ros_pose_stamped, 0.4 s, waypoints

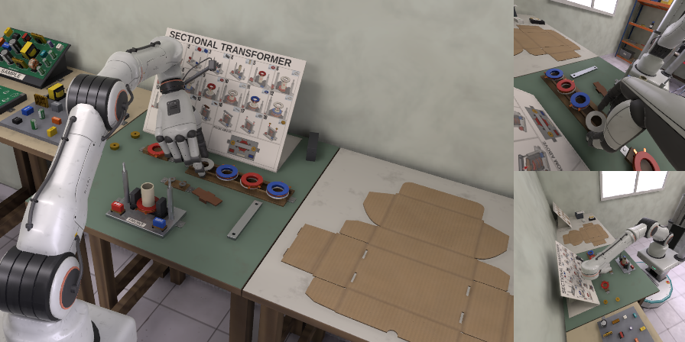R 661 -41 25, 9 -33 -94, -95 -32 2, 39, tips 22 25 177, 22 110 179, 8 62 105, -14 57 94, -30 56 85. Base. Camera -479 -549 899, 77 24 -58, 33 -94 5
pose: {position: {x: 0.6613, y: -0.0415, z: 0.0247}, orientation: {x: 0.801, y: -0.573, z: 0.135, w: 0.109}}
gripper: {position: 0.0391}
thumb: {thumb_x: 0.0216, thumb_y: 0.0251, thumb_z: 0.1767}
index: {index_x: 0.0216, index_y: 0.1096, index_z: 0.1786}
middle: {middle_x: 0.0084, middle_y: 0.0615, middle_z: 0.1055}
ring: {ring_x: -0.0140, ring_y: 0.0570, ring_z: 0.0939}
little: {little_x: -0.0304, little_y: 0.0555, little_z: 0.0850}
base: {forward: 0.0000, left: 0.0000, turn_left: 0.000}

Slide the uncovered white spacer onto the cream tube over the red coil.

pose: {position: {x: 0.6618, y: -0.0411, z: 0.0251}, orientation: {x: 0.801, y: -0.572, z: 0.134, w: 0.112}}
gripper: {position: 0.0325}
thumb: {thumb_x: 0.0216, thumb_y: 0.0320, thumb_z: 0.1767}
index: {index_x: 0.0216, index_y: 0.1092, index_z: 0.1785}
middle: {middle_x: 0.0083, middle_y: 0.0616, middle_z: 0.1059}
ring: {ring_x: -0.0141, ring_y: 0.0570, ring_z: 0.0937}
little: {little_x: -0.0295, little_y: 0.0553, little_z: 0.0847}
base: {forward: 0.0000, left: -0.0001, turn_left: 0.000}
